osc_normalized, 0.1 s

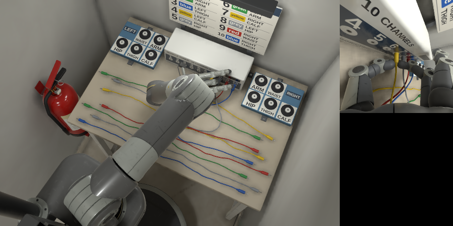R 724 -24 42, 75 -47 -46, 6 -65 76, 4, tips 0 -15 157, 30 101 174, 0 12 159, -30 101 174. Base. Camera 61 -271 1470, 29 21 -93, 52 -85 -3

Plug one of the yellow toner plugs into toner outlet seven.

[0.009, -0.003, 0.001, 0.000, 0.000, 0.000, 1.00, 0.000, 0.000, 0.000, 0.000, -0.007, 0.006, 0.000, -0.004, -0.008, 0.000, -0.010, 0.002, 0.000, 0.000, 0.000]
